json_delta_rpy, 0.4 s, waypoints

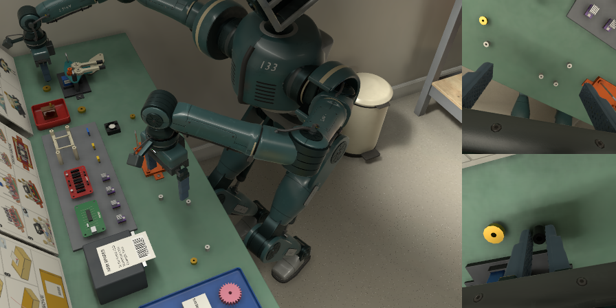R 471 -602 842, 0 -1 -100, -28 -96 0, 18. L 508 134 991, 0 0 -100, 0 -100 0, 110. Base. Camera 899 772 1839, -47 -51 -72, -75 66 2

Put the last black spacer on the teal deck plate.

{"right": {"position": {"x": -0.6, "y": 0.5, "z": 7.0}, "rotation": {"roll": 0.0, "pitch": -0.1, "yaw": 0.0}, "grip": 0.08}}
